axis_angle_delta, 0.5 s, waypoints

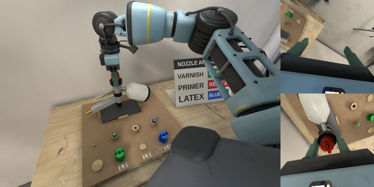R 569 -293 203, 0 -1 -100, -82 57 0, 51. L 390 185 419, 0 0 -100, 0 100 0, 110. Base. Head -46 38. Camera 195 -62 458, 56 -57 -61, -71 -70 0

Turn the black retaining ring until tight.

right position: 0.1 0.1 0.0; rotation: 0.00 0.00 -1.00 6.9; gripper: 4.1
left position: 0.0 0.0 0.0
base: 0.0 0.0 0.0
